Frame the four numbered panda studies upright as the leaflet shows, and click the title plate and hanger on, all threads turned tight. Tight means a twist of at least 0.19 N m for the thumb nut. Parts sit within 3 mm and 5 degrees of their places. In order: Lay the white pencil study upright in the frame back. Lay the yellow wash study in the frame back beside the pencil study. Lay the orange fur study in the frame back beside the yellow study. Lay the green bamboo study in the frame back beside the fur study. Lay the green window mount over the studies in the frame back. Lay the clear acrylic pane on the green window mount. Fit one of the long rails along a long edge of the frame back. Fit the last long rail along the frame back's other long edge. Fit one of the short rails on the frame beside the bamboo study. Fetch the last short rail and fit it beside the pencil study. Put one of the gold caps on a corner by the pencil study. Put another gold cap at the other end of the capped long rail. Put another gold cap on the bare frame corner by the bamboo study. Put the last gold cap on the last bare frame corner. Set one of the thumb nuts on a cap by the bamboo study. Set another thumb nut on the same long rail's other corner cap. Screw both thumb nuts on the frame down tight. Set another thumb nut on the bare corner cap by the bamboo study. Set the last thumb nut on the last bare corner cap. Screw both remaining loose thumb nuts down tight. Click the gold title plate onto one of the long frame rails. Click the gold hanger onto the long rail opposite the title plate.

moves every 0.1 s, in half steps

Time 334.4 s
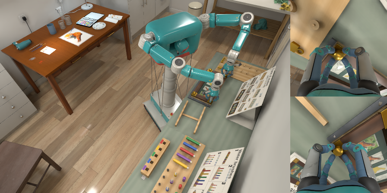C550 R616798489500600500542500591030t500478623i521500623m500522623r478500623e549734516 L660798553500600500575500433030t500522623i521500623m500478623r478500623e688704607

R498496500500382500500 L500496502500382500500
R498498500500382500500 L498498502500384500500e500500500
R500498502500384500500 L500498502500384500500
R500496502500384500500 L500496500500382500500
R498496502500392502500t500504500i495500500m500496500r504500500e502492500 L500496500500390500500t500497501i497500501m500505500r504500500
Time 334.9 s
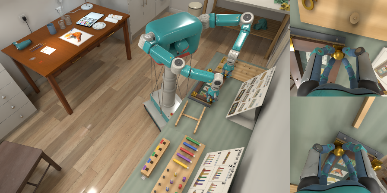C550 R615798489501600499437501578030t500478623i521500623m500522623r478500623e548735515 L660798553500600500593500538030t500522623i521500623m500478623r478500623e688704608

R500496502500432500500t500505500m500495500r505500500 L500498502500432500500t500496501i496500501m500506500r505500500
Rt500505500i494500500m500495500r505500500 Lt500495500i495500500m500506500r505500500
R500498502500496500500t500505500i499500499m500495500r505500500 Lt500494500i494500500m500506500r505500500
Rt500501500m500497500r505500500 Lt500499499i498500499m500501499r505500499
Rm500500499r505500500 Lt500495497i493500496m500507496r506500497
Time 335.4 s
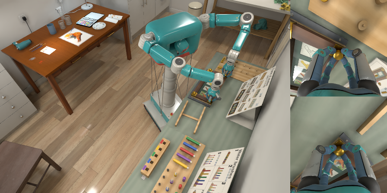C550 R616797489500600499417501556021t500483624i519500624m500518624r484500624e548733516 L660798553500600500577500563022t500518624i518500624m500482624r483500624e688704608

Rt500505498i491500497m500493497r505500498 Lt500491495i486500493m500514493r512500494
Rt500509496i485500494m500487494r510500494 Lt500489495i484500492m500516492r514500492
R498496502500508500500t500510496i485500494m500486494r511500494 L498496502500508498500t500492496i487500494m500513494r511500494
R498496502500550500500 L498496502500548498500
R498496502500594498500 L498496502500592500500e498496496
